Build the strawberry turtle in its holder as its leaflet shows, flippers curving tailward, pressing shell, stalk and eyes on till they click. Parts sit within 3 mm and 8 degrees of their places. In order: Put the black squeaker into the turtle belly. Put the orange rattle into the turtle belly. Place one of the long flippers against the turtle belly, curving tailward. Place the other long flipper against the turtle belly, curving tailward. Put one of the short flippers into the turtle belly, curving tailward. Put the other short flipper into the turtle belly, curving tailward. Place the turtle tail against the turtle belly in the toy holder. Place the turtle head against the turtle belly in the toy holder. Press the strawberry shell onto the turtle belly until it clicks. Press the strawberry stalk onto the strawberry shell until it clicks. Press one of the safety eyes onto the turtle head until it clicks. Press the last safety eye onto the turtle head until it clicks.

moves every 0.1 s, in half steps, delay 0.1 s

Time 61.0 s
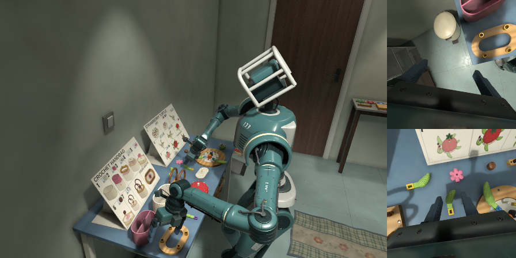C526 R492736611463584540537474589044e550668651 L474706433471595488576530558110e553653399

R499500501511468483500
R501500501511468483500
R500500500511470483500
R500500500511470483500
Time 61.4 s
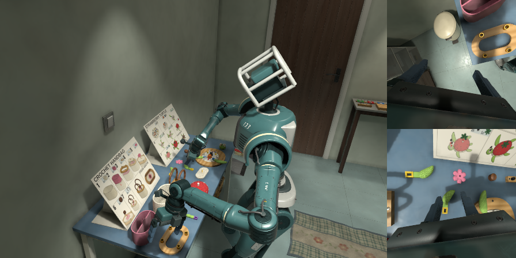C526 R492736611465585538514465592044e549665651 L474706433471595488576530558110e553653399

R500500500508468483500
R499500501508468483500
R499500501509468484500
R499498499509468484500
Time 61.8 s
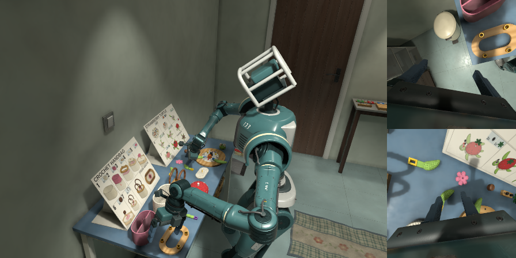C526 R492736612467587536484457589044e548663652 L474706433471595488576530558110e553653399

R500500500509468484500
R501500501509468484500
R499500501509468484500
R500500500508466483500
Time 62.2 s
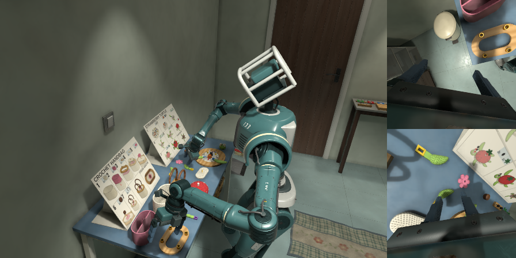C526 R491736612469589535459455579044e548661652 L474706433471595488576530558110e553653399

R500500500508466483500
R500498500508468485500e493484502
R500500500508468485500
R500500500506466484500
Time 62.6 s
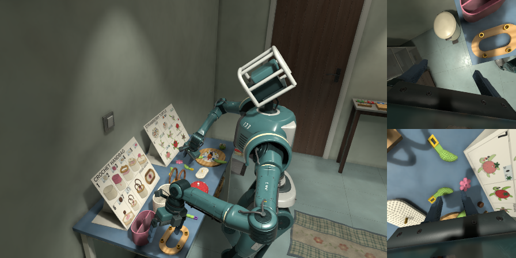C526 R492736612471590533435457563044e546659652 L474706433471595488576530558110e553653399

R499500501506468484500
R499498501508468485500
R500498500508466485500
R500500500506466484500
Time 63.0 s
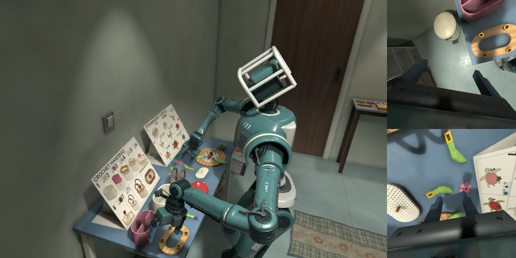C526 R491736612474591531418462542044e546657652 L474706433471595488576530558110e553653399

R499500501505466486500
R500500500506466487500
R501500501506466487500
R500500500506466487500
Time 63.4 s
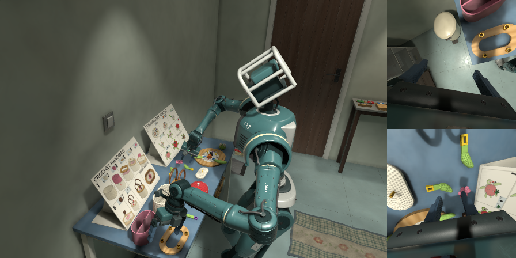C526 R491736612476593529406470517044e545655653 L474706433471595488576530558110e553653399

R499498501505466486500
R500500500505466486500
R500500500506466487500
R500500500505466488500
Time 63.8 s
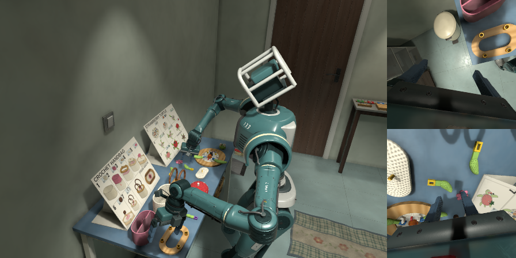C526 R491736612478594527402480491044e545653653 L474706433471595488576530558110e553653399

R499498501504466487500e496488499
R500500503504466487500
R500500500504466487500
R500500500505468488500
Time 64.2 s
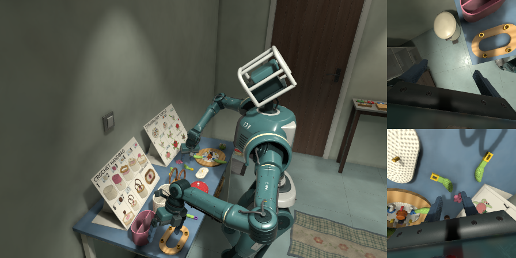C526 R491736612480595525407489466044e544651653 L474706433471595488576530558110e553653399

R500500500504470490500
R500502500502474491500
R500504500502478491500
R500510500503486494500
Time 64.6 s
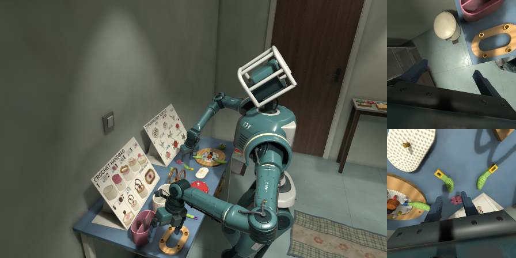C526 R491736612482596523416498445044e544650653 L474706433471595488576530558110e553653399

R500516500501492499500
R500514500
hold
R500502500
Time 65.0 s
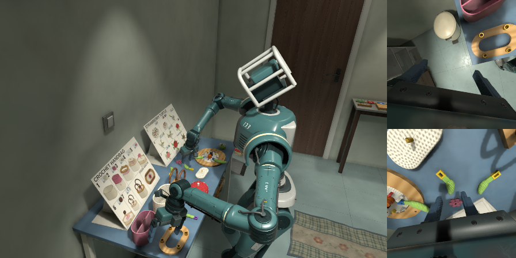C526 R491738612483596523421500439044e543651652 L474706433471595488576530558110e553653399

hold
hold
R500506500
R500516500499500499500
R500530500499498499500
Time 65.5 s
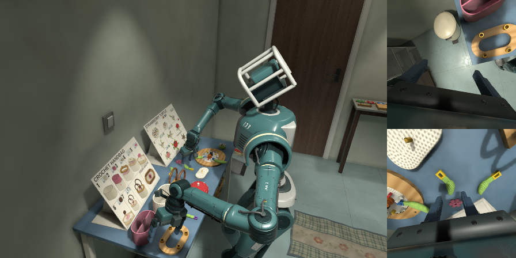C526 R491739612483596523420500439044e543651652 L474706433471595488576530558110e553653399

R500540500
R500538500e488512489
R499532499
R497522500
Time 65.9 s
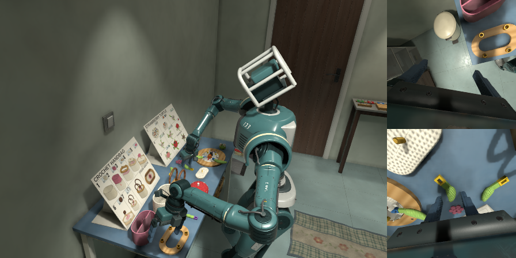C526 R491747612483596522421500439044e541654650 L474706433471595488576530558110e553653399

R500514500
R500506500
hold
hold
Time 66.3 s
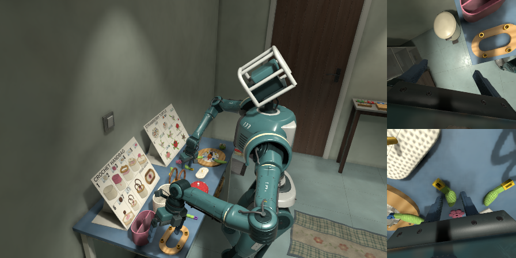C526 R491750612483596522421500439044e540655649 L474706433471595488576530558110e553653399

R500502500500500500460
R500502500500500500460
R500502500500500500460
R501502501500498500464
hold
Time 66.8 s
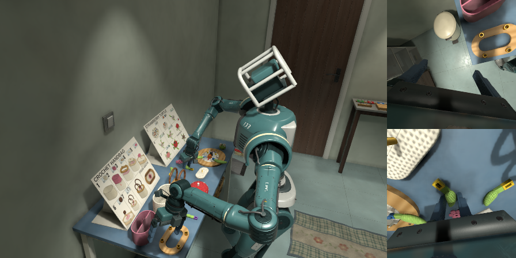C526 R491750612483596522421500439027e540655649 L474706433471595488576530558110e553653399

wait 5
R500496500
R500484500
R502464504500502500500
R506444511500504500500
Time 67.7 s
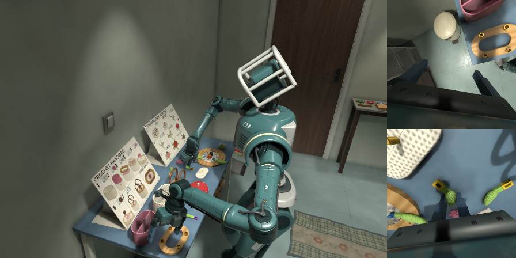C526 R491748612482596522421500438024e541655650 L474706433471595488576530558110e553653399

R520442532499510499500
R538456562499520499500
R552476583499526499500
R557490589500528500500
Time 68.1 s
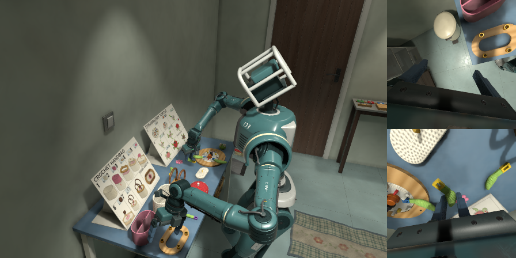C526 R495737619485596523417500445023e550649656 L474706433471595489576530558110e553653399

R558498591501528499500
R558500591501528499500
R557500589500528500500
R557500589500528500500
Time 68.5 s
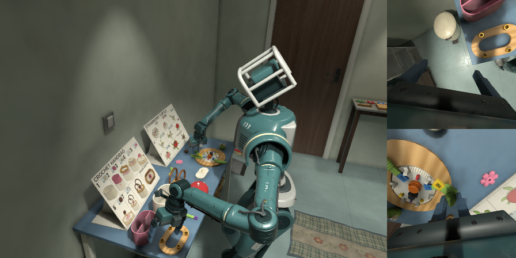C526 R507736639490596525407500463024e567646663 L474706433471595489576530558110e553653399

R555504585501526499500
R547508576503524500500
R537514561503518500500
R525522541501512501500
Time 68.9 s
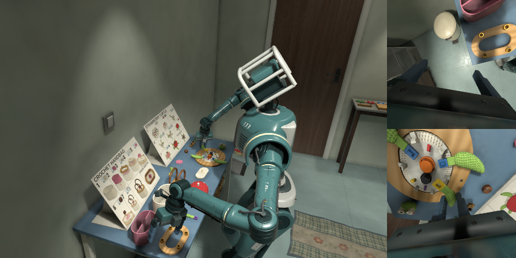C526 R519737657495596527402500482023e581644664 L474706433471595489576530558110e553653399

R515526522500506500500
R506524508
R500516500
hold
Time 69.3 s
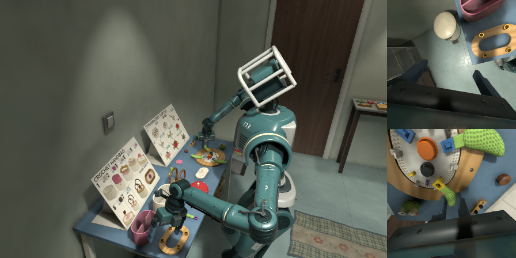C526 R522742662497596528401500488023e582644664 L474706433471595488576530558110e553653399

hold
hold
R497500500
R494502500
R492504500
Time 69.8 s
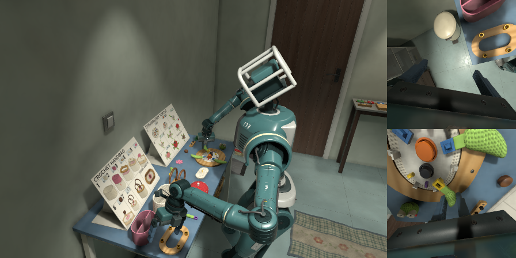C526 R522743662497596528401500487023e582644664 L474706433471595488576530558110e553653399

R497506500
R500508500
R500508500
R500508500
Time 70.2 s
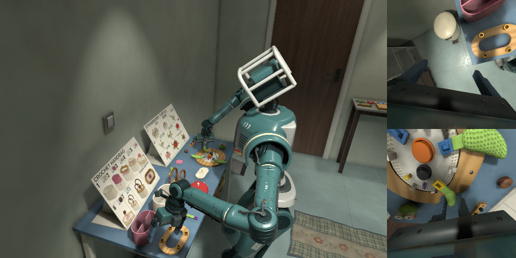C526 R521744662496596528401500487023e580645664 L474706433471595488576530558110e553653399

R500510500
R500510500
R500508500
R500506500
